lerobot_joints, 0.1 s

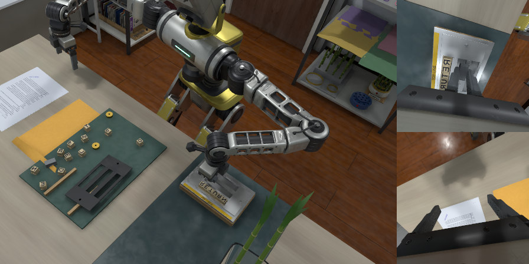R joints 97 87 -93 115 -88 94 -150, 350 -400 121, 0 0 -100, 3 100 0, 110. L joints 74 90 -79 130 -87 92 -42, 273 349 77, -14 -2 -99, -98 -14 14, 17. Torso joints 302. Base. Camera 846 677 1075, -52 -38 -77, -70 70 13
{"right_j1.pos": 97.4, "right_j2.pos": 86.7, "right_j3.pos": -93.0, "right_j4.pos": 114.9, "right_j5.pos": -87.8, "right_j6.pos": 93.7, "right_j7.pos": -150.1, "right_grip.pos": 100, "left_j1.pos": 73.8, "left_j2.pos": 90.5, "left_j3.pos": -78.8, "left_j4.pos": 129.7, "left_j5.pos": -87.1, "left_j6.pos": 91.6, "left_j7.pos": -42.5, "left_grip.pos": 16, "t1.pos": 302.3, "forward.pos": 0.0, "left.pos": 0.0, "turn_left.pos": 0.0}

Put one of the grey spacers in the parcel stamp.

{"right_j1.pos": 97.4, "right_j2.pos": 86.7, "right_j3.pos": -93.0, "right_j4.pos": 114.9, "right_j5.pos": -87.8, "right_j6.pos": 93.7, "right_j7.pos": -150.1, "right_grip.pos": 100, "left_j1.pos": 73.5, "left_j2.pos": 90.3, "left_j3.pos": -79.0, "left_j4.pos": 129.7, "left_j5.pos": -87.5, "left_j6.pos": 91.2, "left_j7.pos": -42.3, "left_grip.pos": 12, "t1.pos": 302.2, "forward.pos": 0.1, "left.pos": 0.1, "turn_left.pos": 0.0}
